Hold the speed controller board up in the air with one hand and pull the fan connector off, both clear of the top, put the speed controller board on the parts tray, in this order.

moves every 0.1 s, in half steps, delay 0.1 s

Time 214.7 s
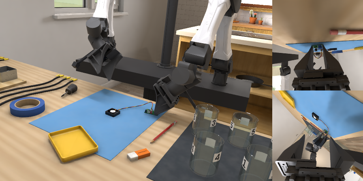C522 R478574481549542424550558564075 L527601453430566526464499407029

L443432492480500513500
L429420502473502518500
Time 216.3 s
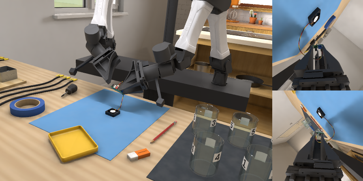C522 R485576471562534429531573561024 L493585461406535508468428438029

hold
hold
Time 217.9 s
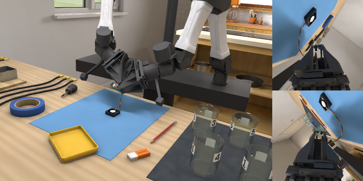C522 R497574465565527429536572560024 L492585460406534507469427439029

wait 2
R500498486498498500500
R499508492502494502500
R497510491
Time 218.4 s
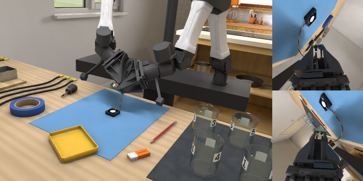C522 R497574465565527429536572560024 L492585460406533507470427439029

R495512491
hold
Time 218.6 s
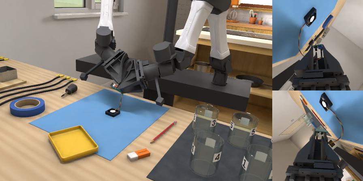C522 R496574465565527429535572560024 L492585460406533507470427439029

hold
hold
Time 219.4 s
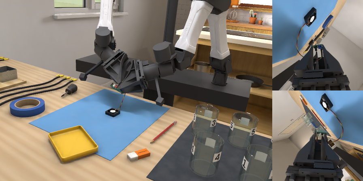C522 R496575464565527429535572560010 L492585460406533507470427439029

hold
R499510494
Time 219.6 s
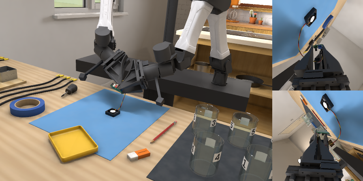C522 R497574464566527430534573560003 L493585459406534505470427439029

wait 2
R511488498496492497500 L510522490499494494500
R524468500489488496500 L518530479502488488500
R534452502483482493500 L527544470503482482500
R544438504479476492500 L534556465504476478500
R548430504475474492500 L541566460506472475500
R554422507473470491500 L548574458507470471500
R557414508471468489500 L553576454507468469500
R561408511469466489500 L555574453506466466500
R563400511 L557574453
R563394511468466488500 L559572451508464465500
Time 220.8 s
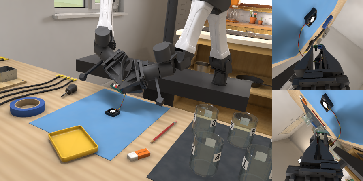C522 R497573464567526430534572560003 L493585459406535505470427439029

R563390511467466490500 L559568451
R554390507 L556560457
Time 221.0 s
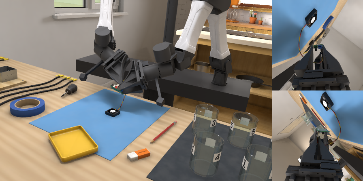C522 R500571465571524433532573560004 L495588457408538501470428437029

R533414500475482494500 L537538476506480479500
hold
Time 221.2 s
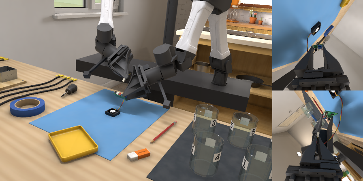C522 R503566466575519437530576558005 L498591454410544495470431434029

hold
hold
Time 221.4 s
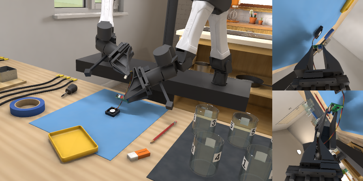C522 R504565467576518437530576558003 L499592454412546494469432433029

hold
hold
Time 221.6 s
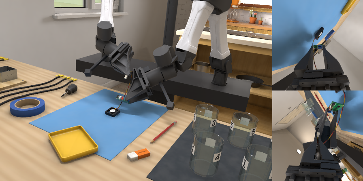C522 R504565467576518438529576558003 L500593453412547493469432433029

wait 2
R512452492
R505460495490498496500 L504506489507490495500
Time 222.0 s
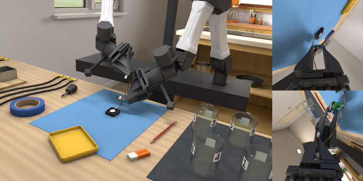C522 R504565467576518438529576558003 L500593453412547493469432433029

R492476501503506494500 L499504471513482496500
R479490506517514493500 L490498450523468498500
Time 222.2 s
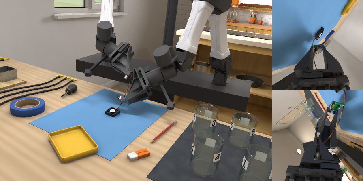C522 R504565467576518438530576558003 L500593453412548493470433432029

R466500510530524491500 L481486422532452502500
R463510514542532489500 L475482400542438503500
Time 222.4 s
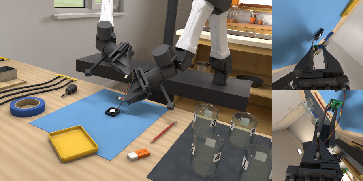C522 R503564467575519437532573560003 L498591450412547489475436428029

R465522512551536488500 L476488392550428503500
R474538510557540489500 L478502391557424500500
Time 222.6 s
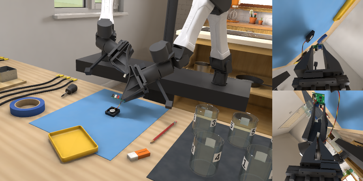C522 R501565468571523434538567564003 L494586442412544481487441420029

R488552508559538490500 L476516392561420498500
R499556504559538490500 L472528392565420497500
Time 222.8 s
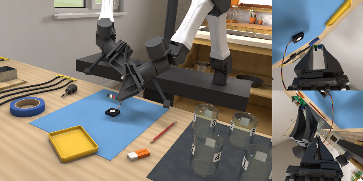C522 R500569469567531432544557570003 L491583434415544473502450414029

R514552502554536491500 L468538393565418497500
R518554501554536491500 L468548393567418497500
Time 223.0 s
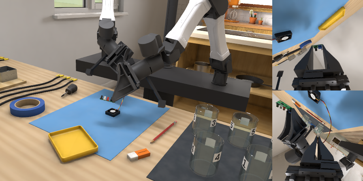C522 R501572469563537432550548572003 L486582425418546465517461410029

R516558501554536491500 L467556395568418495500
R513564504556538491500 L469562399566420495500
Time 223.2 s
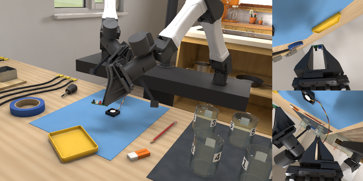C522 R503573469560541432555540573003 L480582417423548458533473410029

R513566508558538494500 L471568408564424493500
R516564511556538493500 L482576428556434491500
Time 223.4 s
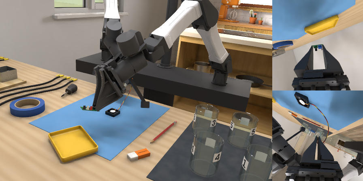C522 R505577469557548433561530573003 L475582408429551452547484413029

R518560511556536493500 L494586450549448488500
R518560511554536493500 L507598473541460485500
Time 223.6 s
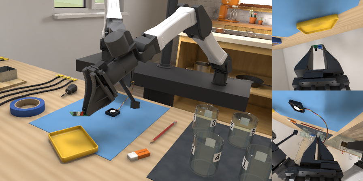C522 R507579469553554435566522572003 L470582402433553448557493418029

R516560511552536493500 L513602484
R515556505544532493500 L517600493
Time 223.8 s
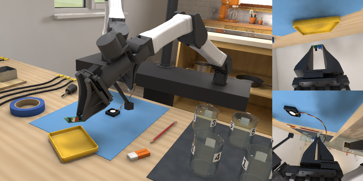C522 R509582469551559437571513569003 L469586400437557448562498422029

R515546493530526493500 L519586497519486485500
R513548494521520496500 L520568499
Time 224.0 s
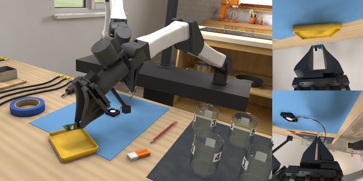C522 R510585469548563439575506566003 L468591399439561449564499423029

R505562509518516499500
R501566518516512501500 L517534497
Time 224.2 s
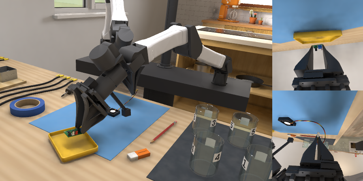C522 R511588469547565440577503563003 L469594400441563450564500424029

R501560516512508502500
R502550513
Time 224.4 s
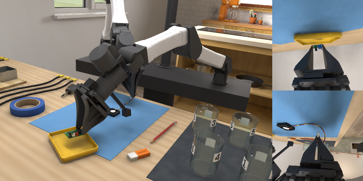C522 R511591470546566441578501562003 L469593400441563450565500424029

hold
hold
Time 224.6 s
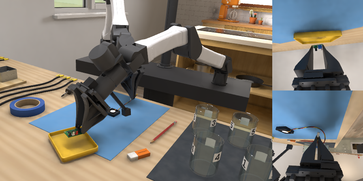C522 R511593471546567442578500562003 L469593400441563450565500424029

hold
hold
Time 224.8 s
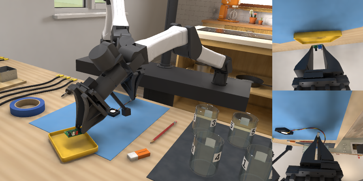C522 R511593471546567442578500562003 L469593400441563450565500424029

R497528508504504503500 L506532487500494500500
R496532511506504503500 L497532481497494504500
R496536513 L496538479
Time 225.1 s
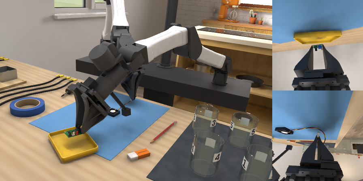C522 R511593470546567442578500562003 L469593400441563450565500424029

L496546479
R496536511 L499546480
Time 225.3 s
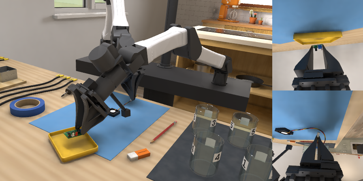C522 R511594471546567442579500562003 L468595399440562449565500424029

R497534508 L501542482
L501536482
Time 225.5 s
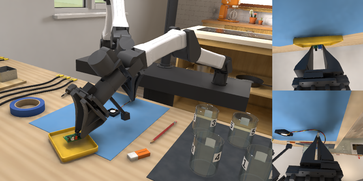C522 R511595471546568442579499562003 L468597399441563450565500424029

R497530506 L499534482
R499528506 L501542484
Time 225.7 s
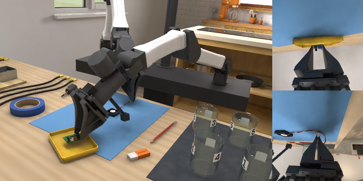C522 R511595471546568442579499562003 L468597399440561449565500424029

L504548487
hold
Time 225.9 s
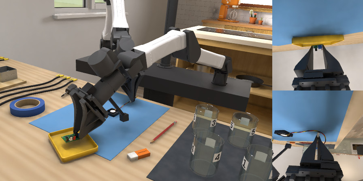C522 R511595471546568442579500562003 L467597398440561449565500424029

hold
hold
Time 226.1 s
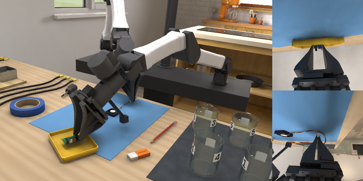C522 R511595471546568442579500562003 L468599398440561449565500424029

L506534487
hold
R499526508504504503522 L508536489502494498500
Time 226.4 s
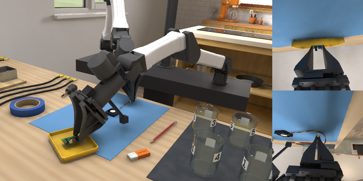C522 R511595471546568442579500562003 L467598398440561449565500424029

L517550497505494493500
L526560504510494490500
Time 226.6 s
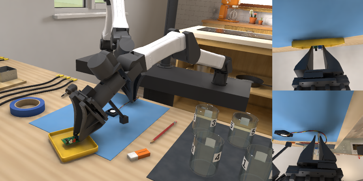C522 R511595471546568442579500562025 L467599398440561449565500424029

L529562507510494488500
R496522511504502503500 L531558507510494488500
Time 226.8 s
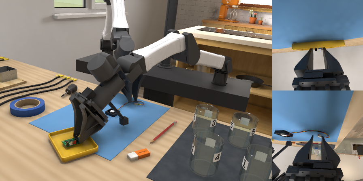C522 R511596471546568442579500562025 L468600398440562449565500424029

R490504525504498501500 L531560507511494486500
R481482539504494501500 L533562510513494486516
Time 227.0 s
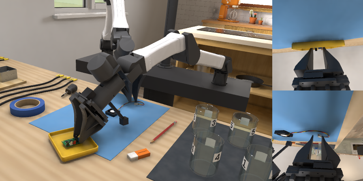C522 R511596471546568442579500562025 L468600398440562449565500424029

R473462552504492501500
R471432552500492498500
